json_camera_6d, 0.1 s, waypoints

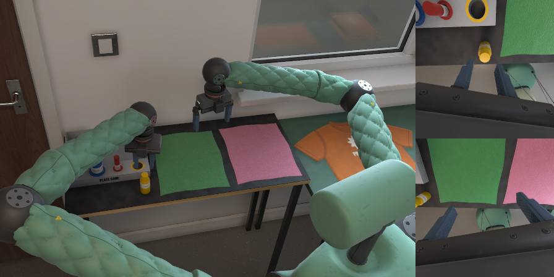R 14 -54 1486, -6 73 68, 88 -28 39, 110. L -210 85 1436, -7 73 68, 100 6 4, 39. Base. Camera 1188, 7 -73 -68
{"right": {"position": [0.014, -0.054, 1.486], "rotation": [-0.476, -0.622, 0.622, 0.877, -0.285, 0.386], "gripper": 0.110}, "left": {"position": [-0.210, 0.085, 1.436], "rotation": [0.016, -0.685, 0.729, 0.998, 0.061, 0.036], "gripper": 0.039}, "base": [0.000, 0.000, 0.000]}

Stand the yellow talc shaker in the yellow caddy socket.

{"right": {"position": [0.014, -0.055, 1.486], "rotation": [-0.476, -0.622, 0.622, 0.877, -0.284, 0.387], "gripper": 0.110}, "left": {"position": [-0.212, 0.104, 1.454], "rotation": [0.015, -0.681, 0.732, 0.998, 0.059, 0.035], "gripper": 0.039}, "base": [0.000, 0.000, 0.000]}
